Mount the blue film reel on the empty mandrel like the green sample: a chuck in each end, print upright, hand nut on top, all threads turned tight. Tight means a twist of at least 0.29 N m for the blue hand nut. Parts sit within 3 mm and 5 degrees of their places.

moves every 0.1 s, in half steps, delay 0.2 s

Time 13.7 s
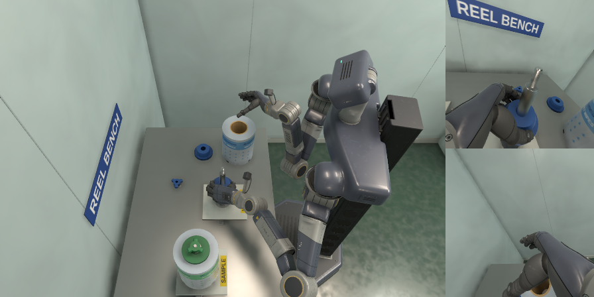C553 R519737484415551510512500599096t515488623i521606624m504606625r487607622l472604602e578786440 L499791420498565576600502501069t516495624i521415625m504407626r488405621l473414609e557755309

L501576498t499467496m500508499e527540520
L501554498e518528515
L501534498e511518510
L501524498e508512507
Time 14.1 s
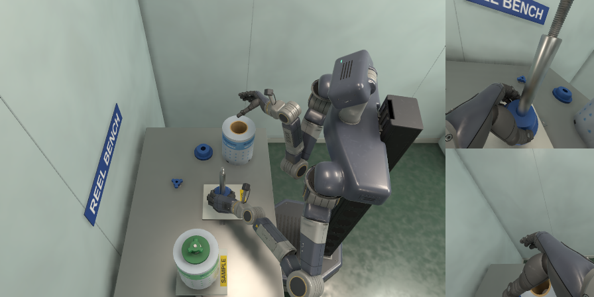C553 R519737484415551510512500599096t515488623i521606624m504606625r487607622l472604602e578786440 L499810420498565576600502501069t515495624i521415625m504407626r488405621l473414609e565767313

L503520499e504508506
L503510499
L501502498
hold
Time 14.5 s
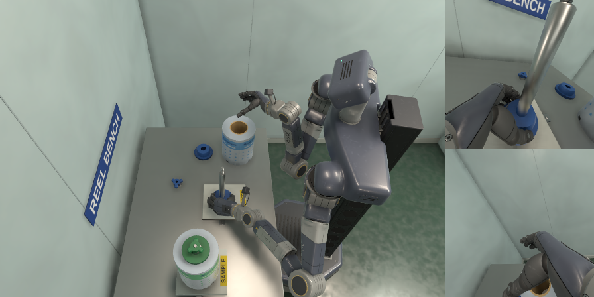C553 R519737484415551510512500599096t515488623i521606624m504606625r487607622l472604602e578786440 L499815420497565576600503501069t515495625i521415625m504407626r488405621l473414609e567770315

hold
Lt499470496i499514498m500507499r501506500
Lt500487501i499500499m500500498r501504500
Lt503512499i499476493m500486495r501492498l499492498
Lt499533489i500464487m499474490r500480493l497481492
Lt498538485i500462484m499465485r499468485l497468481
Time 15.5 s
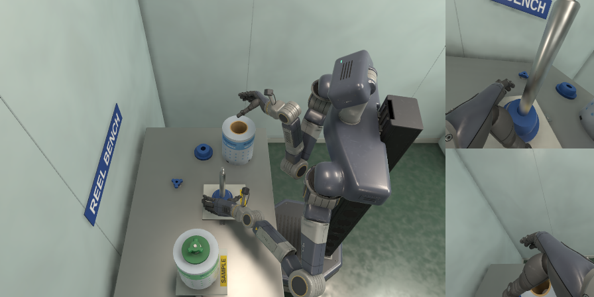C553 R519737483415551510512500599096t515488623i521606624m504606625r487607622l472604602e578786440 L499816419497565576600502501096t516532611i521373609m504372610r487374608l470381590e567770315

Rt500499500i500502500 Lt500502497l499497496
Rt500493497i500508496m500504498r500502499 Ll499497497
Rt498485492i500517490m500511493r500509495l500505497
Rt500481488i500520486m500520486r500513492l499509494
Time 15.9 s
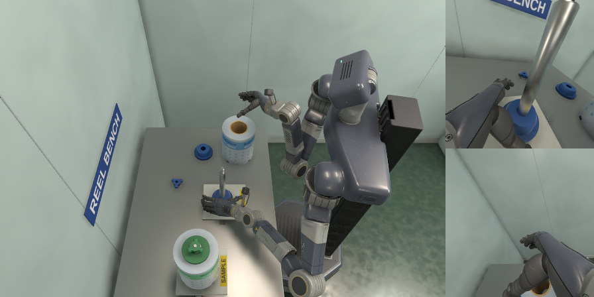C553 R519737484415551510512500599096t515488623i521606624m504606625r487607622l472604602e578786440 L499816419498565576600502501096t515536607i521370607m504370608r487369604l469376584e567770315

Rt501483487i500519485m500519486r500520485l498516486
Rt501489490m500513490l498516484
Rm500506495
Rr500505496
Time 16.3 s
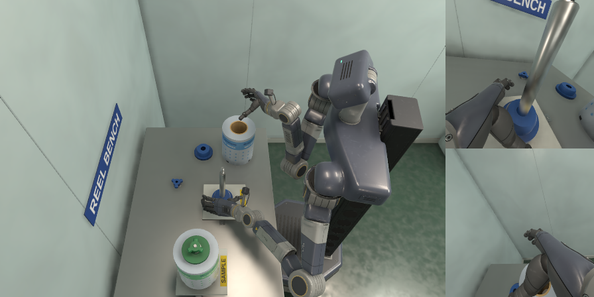C553 R519737484415551510512500599096t515467610i521626611m504627611r487624610l471615594e578786440 L499816419498565576600502501096t515537606i521370607m504370608r487369604l470376585e567770315

Rt500499499l499505495
R494490506499500502500l499503496 L503492497
R480474515501502504500l499503497 L502482488
R462458525501502509500 L501472479
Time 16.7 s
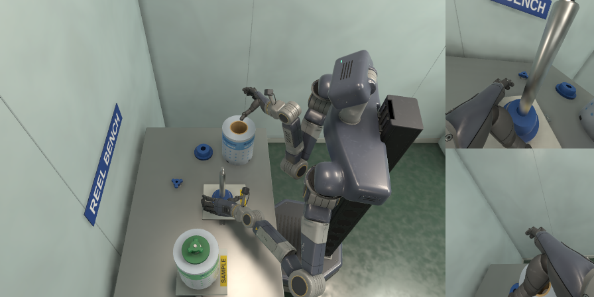C553 R519737484415551510512500599096t515464607i521630607m504630608r487631604l470624585e578786440 L499815419498565576600502501096t515537606i521370607m504370608r487369604l470376585e567770315

R446446535504502512500 L502466475
R437440542506504515500 L503464473
R432440547507504517500 L503462473
R429444550509500518500 L501458477
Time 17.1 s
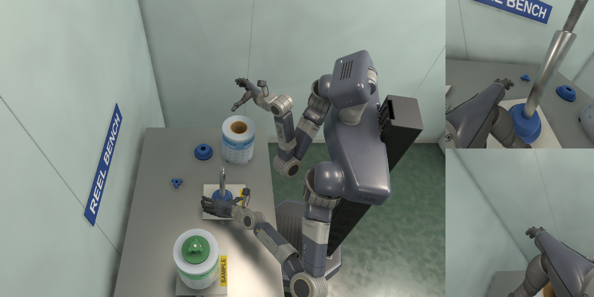C553 R506725491411544514514498599096t515464606i521630607m504630608r487631604l470624585e565778437 L499808413497565576600502501096t515537606i521370607m504370608r487369604l469376584e567762309

R427450554509498518500 L501454484
R424458557510498520500 L499446496
R423468561514496521500 L495438509
R424484565516490522500 L493432521e453454495
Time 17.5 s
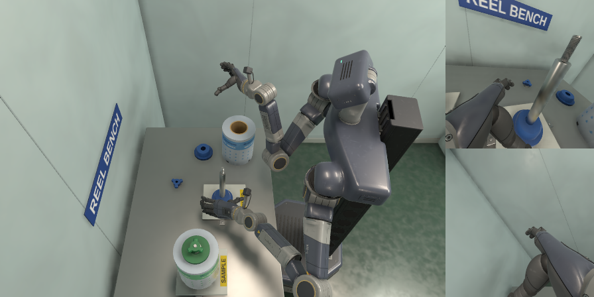C553 R492715500407533515514494599096t515464606i521630607m504630608r487631604l470624585e556773441 L499800410497565576600502501096t515537606i521370607m504370608r487369604l469376584e567754306

R426506570519486525500 L495430528
R437532570522482524500 L497432533500502500500
R455556565521476520500 L499434534
R476576559520472515500 L499436535500502500500
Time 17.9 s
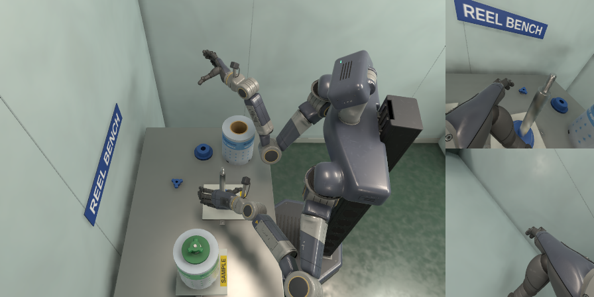C553 R474712514402516511508483598096t515464606i521630607m504630608r487631604l470624585e551775452 L498785414498565576600502501096t515537606i521370607m504370608r487369604l469376584e558744304

R494590551519470513500 L502436539
R510594539516472508500 L504442539502504501500e449460521
R522588530512474502500 L504450537
R527578521510476501500 L503456535502504501500
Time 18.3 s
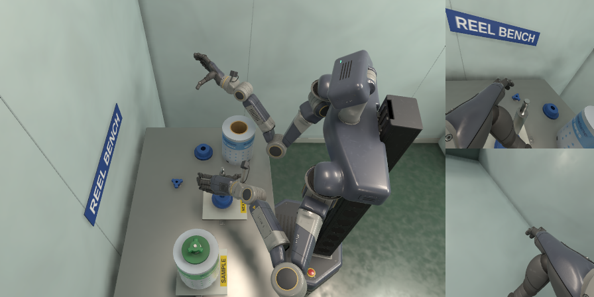C553 R469729525401505491490469594096t515464606i521630607m504630608r487631604l470624585e563789470 L497772422499566576600502499096t515537606i521370607m504370608r487369604l469376584e547736307

R528576516509476499500 L505460535
R532572513508476496500 L506462538502504501500
R538572513506476496500e533504515 L511464542503504499500e458480530
R547578509507474492500e550508508 L515468551504506499500e454486537
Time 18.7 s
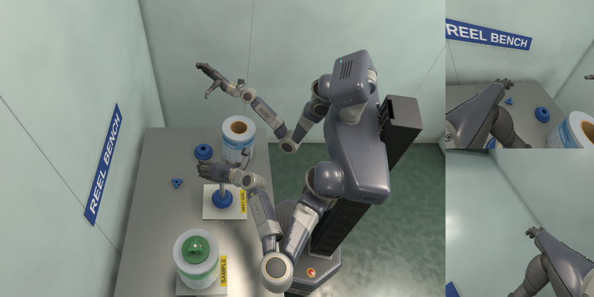C553 R474746529404508474473462588096t515464606i521630607m504630608r487631604l470624585e582797482 L498762430501565576600502497096t515537606i521370607m504370608r487369604l469376584e537730312

R557582506508470490500e534502511 L518474559506508500500e449500546
R565580507506468487500e530504499 L523488563506508500500e449522551
R568572499504466487500 L527506564508508501500e455540553
R571568496503468484500 L527522559509508499500
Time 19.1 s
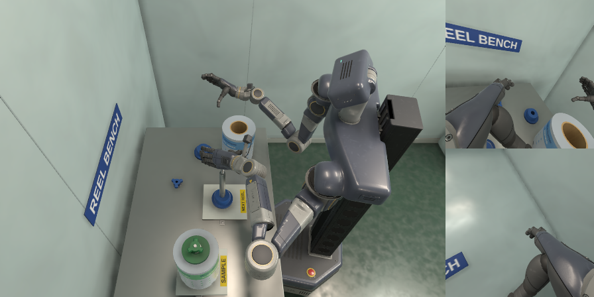C553 R485764531412516455453460579096t515464606i521630607m504630608r487631604l470624585e592799484 L501756442506562578600501492096t515537606i521370607m504370608r487369604l469376584e527727320

R571560494502468482500 L527536553509508499500
R571552490501468477500 L527548545511508499500
R570542487499470477500 L525554540511506497500e505578529
R568534485500470475500 L524558535509506497500
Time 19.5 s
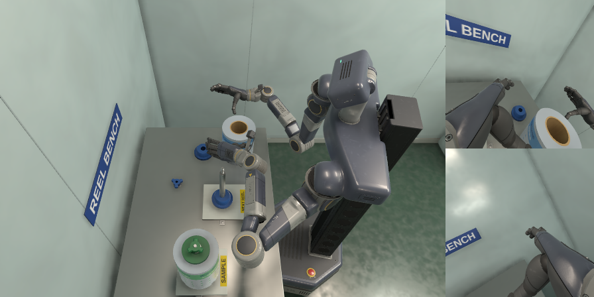C553 R501779529428527437431466564096t515464606i521630607m504630608r487631604l470624585e596800484 L507762454511557581599501486096t515537606i521370607m504370608r487369604l469376584e519738331

R565526482498470474500 L521560532509506499500
R561516476498472474500 L520562530509506499500
R555508468496472473500 L518562527509504497500e531568515
R546502458496472475500 L515556524509504497500
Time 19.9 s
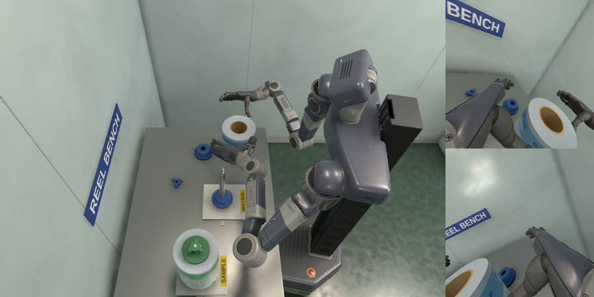C553 R516787525449537422414481547096t515464606i521630607m504630608r487631604l470624585e595799486 L512775463516550585598501481096t515537606i521370607m504370608r487369604l469376584e522756337

R533500450497474478500 L514548521507504498500
R520500447499478485500 L511536518507504498500
R507502454499482491500 L508524513505504497500
R501502473499490496500 L504512506503502499500
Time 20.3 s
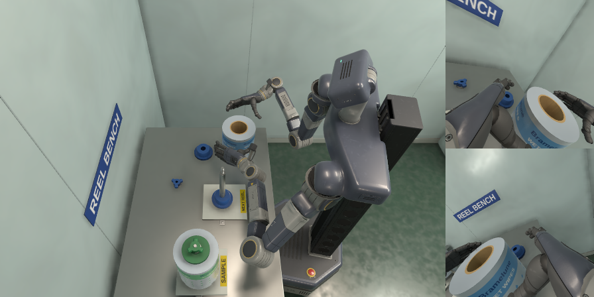C553 R526788515472542414405497530096t515464606i521630607m504630608r487631604l470624585e595799488 L515786468520545587597500478096t515537606i521370607m504370608r487369604l469376584e529769340

hold
hold
hold
hold
R501498498
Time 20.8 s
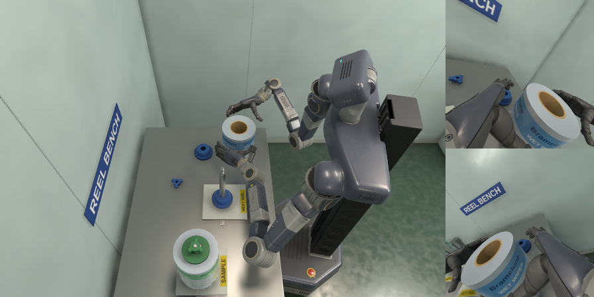C553 R526788510479542412403500524096t515464606i521630607m504630608r487631604l470624585e595799488 L516789470521543588597500476096t515537606i521370607m504370608r487369604l469376584e531773341

hold
R501498496
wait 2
R501500496 L502500501
R497506478 L506506519
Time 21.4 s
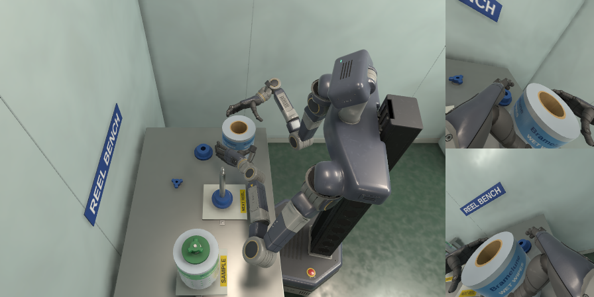C553 R526788510478542412403500524096t515464606i521630607m504630608r487631604l470624585e595799487 L516789470521543588597500476096t515537606i521370607m504370608r487369604l469376584e531773341

R491510457 L513512538
R489514450 L515516545e499524548
R490512454 L513514542e498520544
R495508471 L508508526
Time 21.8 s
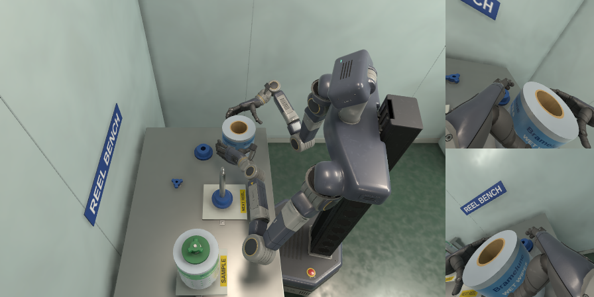C553 R525790505478542412403500524096t515464606i521630607m504630608r487631604l470624585e597800484 L517790474522543588597500476096t515537606i521370607m504370608r487369604l469376584e531775345

hold
hold
hold
R499498491 L504498508
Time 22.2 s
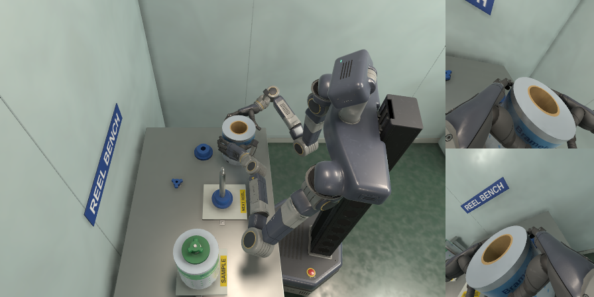C553 R523792499478542412403500524096t515464606i521630607m504630608r487631604l470624585e600800479 L518792480521543588597500476096t515537606i521370607m504370608r487369604l469376584e531778352

R497498482 L507498517
R497498478 L506500519
R496498480 L507498517
R498500480 L505498516
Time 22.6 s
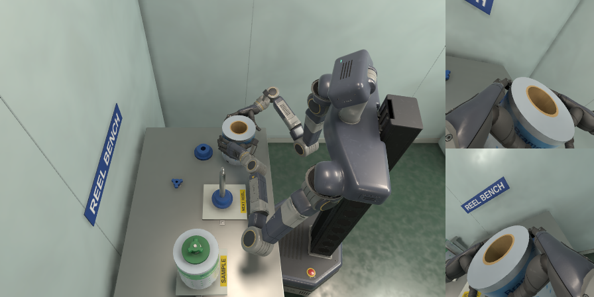C553 R523792497478542412403500524096t515464606i521630607m504630608r487631604l470624585e600800478 L519792482521543588597500476096t515537606i521370607m504370608r487369604l469376584e531779353

R498498480 L506498515t500499501
R497500478 L506500519
R496500475t503500500i502496503 L508500521t503499501
R496500473t504500500 L508502520i502502501
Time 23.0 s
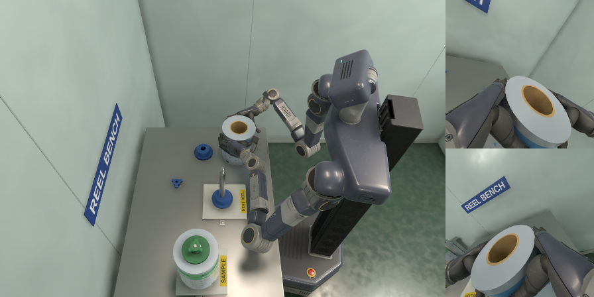C553 R522791495478542412403500525096t513464606i520632605m504631608r487631604l470624585e601800477 L519792485522543588597500476096t513537605i520369606m504370608r487369604l469376584e531780356

Rt505500500i503494505m501498501 L511500518t505500501i502503502
R498498474t506500500i504494505 L511498518t506499502
R499494472t506500500i504493506 L511494516t507499502i503503503
R501486473t507500500i504492506m501497502 L511486516t508500501
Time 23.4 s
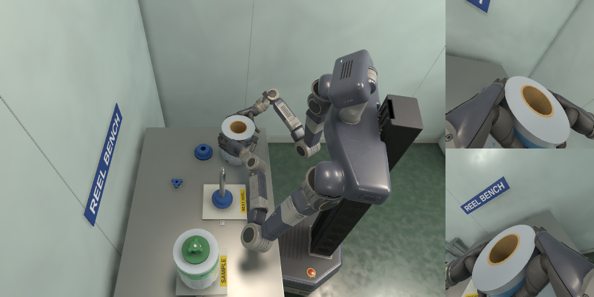C553 R522791495477541412403501525096t512464606i519633604m503632607r487631604l470624585e601800477 L519792485522542588597499476096t511537605i520369605m504370608r487369604l469376584e531780357

R501480473t508500501i505492507m502497502 L513478517t509500501i503504503e484490522
R501472471t510500501i505491507 L514470515e480486523
R504468470i506490507m502496502 L516466514t512500500i504504503e475484523
R504470470t511500500i506489508 L516468514i504504503
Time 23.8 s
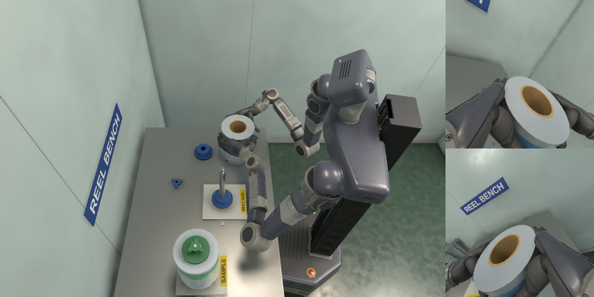C553 R521790495477540411403502526096t511463605i519633604m503632607r487631604l470624585e601800477 L518791486522542588597499477096t510536607i520369606m504370608r487369604l469376584e530779357

R501476471t512500500m502495502 L515472513t514500500
R499484470t513500500i506489508
Rt513501501i506488509m502495503 Lt515500501i505505504
Rt513501501i507488509m502495503 Lt515500501
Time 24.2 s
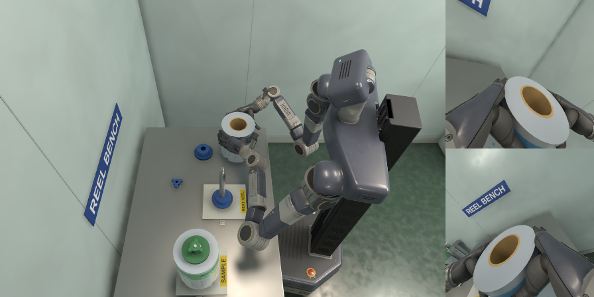C553 R522786495477540411403501526096t512463605i520632605m504632607r487631604l470624585e600800479 L519787486522541588597499477096t511536606i520369606m504370608r487369604l469376584e528778357

Ri507487509 Lt515499500
R502488469t513502501 L514486515t515500500
R502470469i507486509 L515468513
R503450467m502494503 L515448513t515499500i505506504
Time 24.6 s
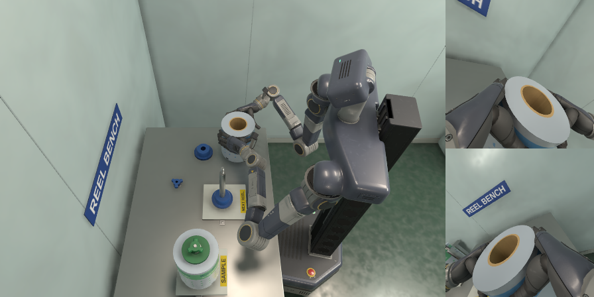C553 R521785495477540411403501525096t514463605i520632605m504631608r487631604l470624584e600800479 L519786486522542588597500476096t514537606i520369606m504370608r487369604l469376584e528777357

R502430463t512503502i507485510 L516426509e456460530
R503416459t512503502 L517414506i505506505e451450532
R505404453i507485510 L516402501e449442532
R504398449t512504503i507484510 L518396497t514498501e450438530
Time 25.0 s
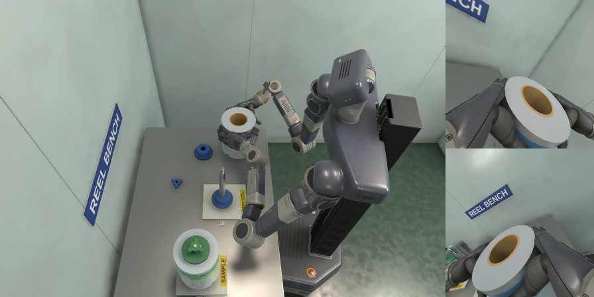C553 R522775495477540411403502525096t515462605i521632605m504631608r487631604l470624584e598800482 L519776485522542588597500476096t515537605i521370606m504370608r487369604l469376584e524773358

R506396443m501494502 L520394492e453434528
R508398437 L521396488t514497502e455430527
R508400433i506483510 L521398482e459428522
R507400429 L520400479i505507505e463426515
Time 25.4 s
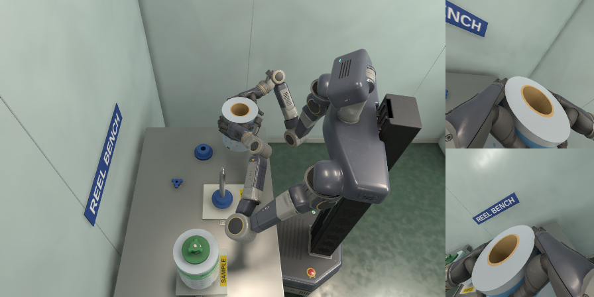C553 R522755490478540411403502525096t516463605i521631606m505630608r487631604l470624584e590798491 L519756480522542588597499476096t515538605i521369606m504370608r487369604l469376584e516762358

R508402425506496502500e448458569 L521402475t514496502e468424513
R508406420t511504502e451446578 L520404471497498503500e472424508
R509410417508496503500i506482511e451438585 L520408466t514496502i504508505e478424501
R506412413t510505503e439424575 L518410464e484426492
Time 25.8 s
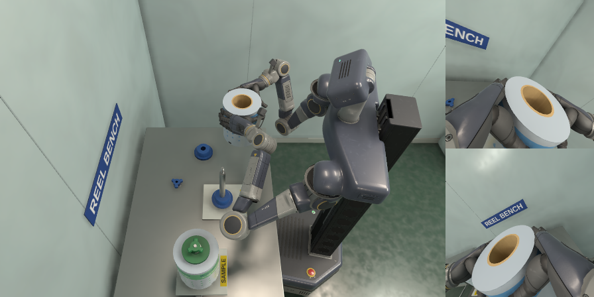C553 R523736482478540411403502525096t516463605i521631606m504630608r487631604l470624584e580791505 L520737472521541589597499477096t515538605i521369606m504370608r487369604l469376584e511750355

R503416408m500495502e422414556 L516416459e490432486
R501420403i506482511e411406540 L511420453t514495503i505508506e497438478
R496426398i506481511e408402524 L507424448e501448471
R491432394505496504500e409400508 L502430444i505509506e511458468
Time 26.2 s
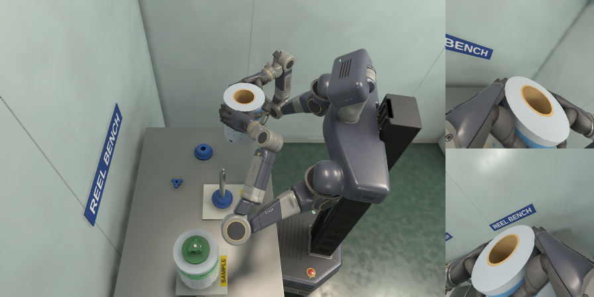C553 R523718470479540411403502524096t515462605i521631606m504630608r487631604l470624584e569777520 L521719460520541589597500478096t515538605i521369606m504370608r487369604l469376584e510739348

R484442389 L495440439495500503500e515472463
R478452387t510506503i506480511 L489450437t513495503i505510507e519484462
R471464385t509506503 L479464436t512495503e523504461
R462478386 L473478436e526516466
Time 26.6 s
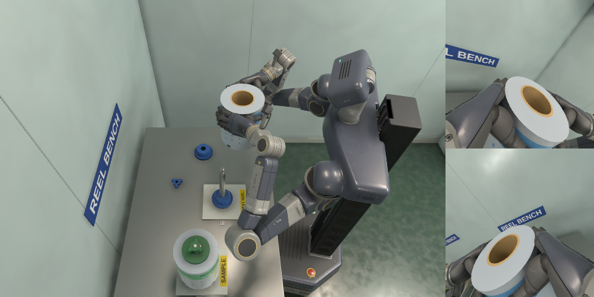C553 R520706453480540411403501523096t515462605i521631606m504630608r487631604l470624584e553759522 L517706443520541589598500479096t516538605i521369606m504369608r487369604l469376584e515736336

R456494391i506480512 L465494440t511495503e528524472
R454506396t508506504 L463508446495500503500i506511508
R459520408i506479512m499495503 L467522460
R465528423t508506504 L475528473t511494503
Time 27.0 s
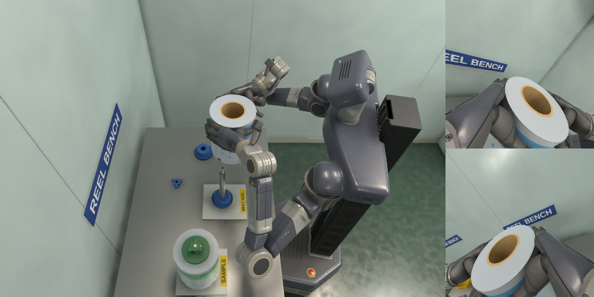C553 R510704434480540411403502523096t516462604i521631606m504630608r487631604l470624584e542751514 L508704425519541589598500479096t515538605i520369606m504369608r487369604l469376584e524745327

R477532442506496502500 L488534492t510494503
R489530456t508506504 L499530508i506512508
R502516469i506478512m499495502 L508516520
L515502524
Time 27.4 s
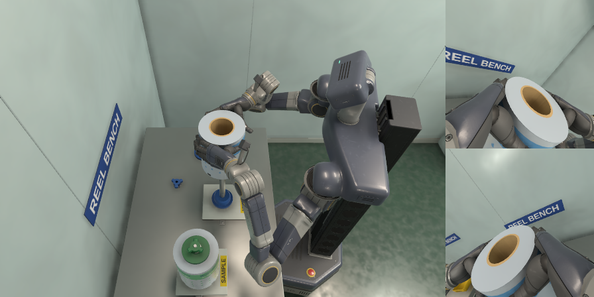C553 R502711424481540411402502522096t515462605i521631606m504630609r487631604l470624584e540755508 L499711414519540590598499480096t514537605i520369606m504369608r487369604l469376584e532757325

Li506513508
hold
Rm500496501 L517494525
R508502475t508507504i506477512e491484495 L517502525
R510522476e503504499 L519524525
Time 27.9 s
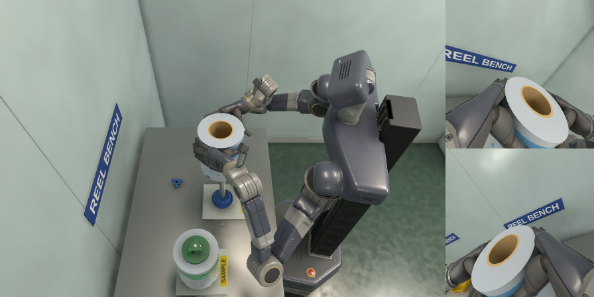C553 R501713424480540411403501523096t514462605i521631606m504630609r487631604l470624584e541757507 L499713414519540590598500480096t514537605i521369606m504369608r487369604l469376584e534760325

R512542477508496503500 L521544526i506513508
R515554475 L523556527496502505500e528542511
R513562475 L522562524
R513570475508496503500i505476512m499496502 L520570523t511494504i506514509
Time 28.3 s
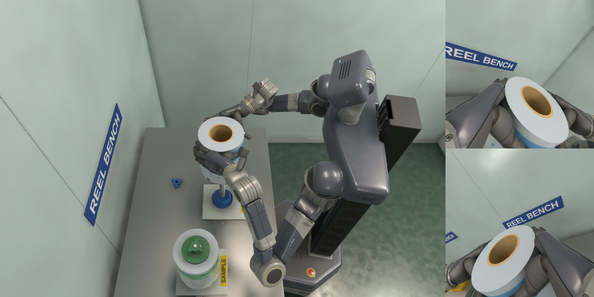C553 R501719424480541411403501522096t514463605i521631606m504630608r487631604l470624584e545762508 L499719414518540590598500480096t514537605i521369606m504369608r487369604l469376584e538765326

R510578476e547554492 L519576525
R510586476t509507505e558558490 L517586525
R510592476t510507505e569562483 L517592525t512494504
R509596478e577558477 L517596525
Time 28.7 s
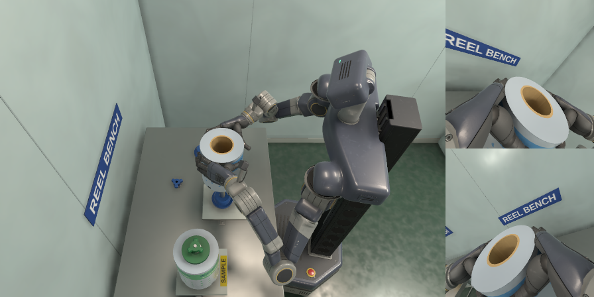C553 R502735424480541411403500522096t514463604i521630606m504630608r487631604l470624584e557776508 L500735414518539590598501480096t514537605i521369606m504369608r487369604l469376584e551780332

R509592478e579550471 L517592525
R509584478i505476512e571540469 L517584525i505515509
R512572477m499496501e559530469 L519570525
R512554477506498502500e540520473 L519552525
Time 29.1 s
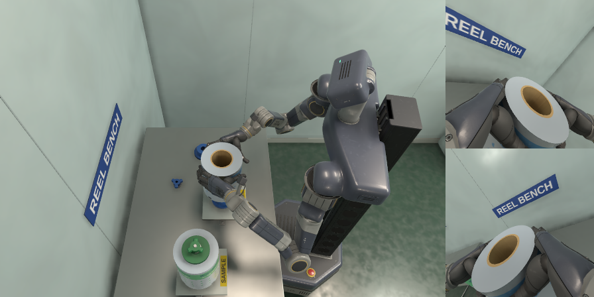C553 R502756423480541411403500522096t514463605i521630606m504630608r487631604l470624584e578791503 L500757414518539590598501481096t514537605i522370607m504369608r487369604l469376584e569794346

R509538478e523512480 L518536527
R509528478e513506485 L516526527t511493504
R511526478i505475512e510504489 L516522527
R511522478e510504489 L518520527t510493504
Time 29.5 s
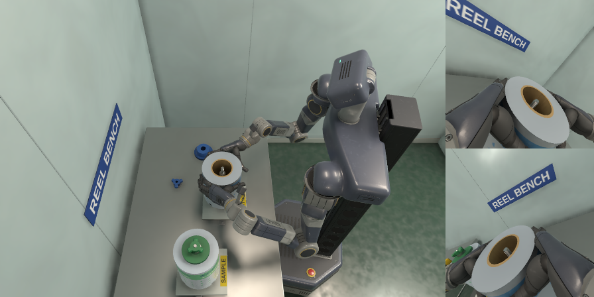C553 R502769423480542411403500522096t513463605i521630607m504630608r487631604l470624584e592797496 L500770414517540590598501481096t514537605i522370607m504369608r487369604l469376584e579799360

R511522478t510508505m500496502 L518518527
R511522478 L518518527i504515509
R511522478 L516518527
R511524480m500497502 L516518528i503516509
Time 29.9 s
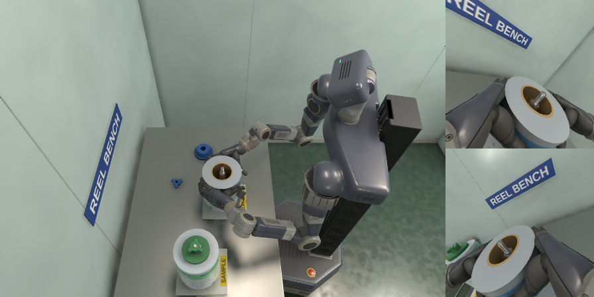C553 R502776423480542412403500522096t514463605i521630607m503630608r487631604l470624584e598798491 L500776413517540590598501481096t515537605i522370607m504369608r487369604l469376584e582800368

R512520483t510508505 L517514525
R512508489t510508505 L515504518
R513504498m500497501 L511500506
R516500516 L504496487t506493504i501516509
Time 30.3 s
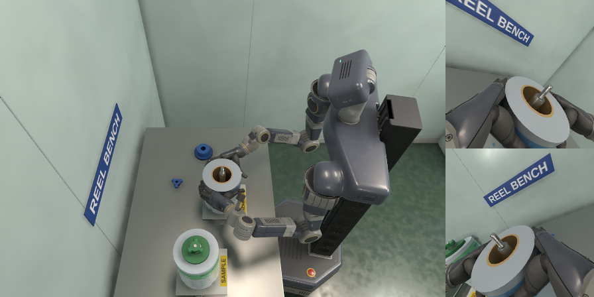C553 R502781423480542411402500522096t515462605i522630607m504630609r487631604l470624584e604799484 L500781413517540590598501481096t516537605i522370607m504369608r487369604l469376584e584800374

R519494532t504509506i502476512 L499492470
R518486540t502508505m500501500 L495486458t503495503
R516486535i500483507m500503499 L496486461t502499500i500507503
R512492521t496499500i499490503 L499492478t496504498i499502501
